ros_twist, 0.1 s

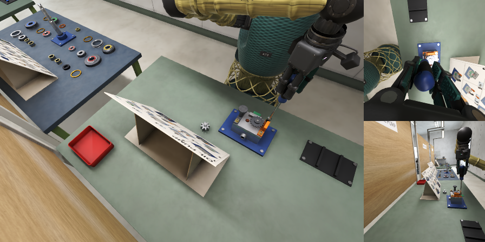R 681 85 278, 0 1 -100, 85 -53 0, 30. Base. Camera 1113 -22 674, -44 -29 -85, -43 90 -8

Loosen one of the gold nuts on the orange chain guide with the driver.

twist: {linear: {x: 0.000, y: 0.000, z: 0.000}, angular: {x: -0.01, y: 0.01, z: 0.10}}
gripper: {position: 0.001}
cmd_vel: {linear: {x: 0.000, y: 0.000}, angular: {z: 0.00}}
